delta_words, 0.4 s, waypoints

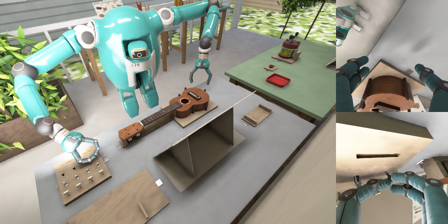R -334 620 394, 77 60 -22, 44 -25 86, 0, tips 0 -10 130, 12 7 131, -12 4 129. L 191 587 918, -8 96 -27, 95 0 -30, 89, tips 0 54 145, 12 -53 147, -12 -53 147. Base. Camera 646, -2 68 73, 100 3 0

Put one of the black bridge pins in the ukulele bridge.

R down 5t500503498i500497498m500500500 L right 0 close 1t500500500i500500500m500500500
